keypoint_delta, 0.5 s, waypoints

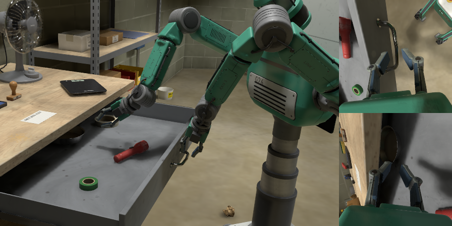R -233 582 1505, -76 61 24, 58 79 -19, 21. L 109 603 1317, -20 91 37, 94 28 -18, 29. Base. Camera 1442, 2 33 94, 100 -7 0

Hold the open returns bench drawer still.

R477547509496495498495496499 L498545517490499502491495500 B500500500
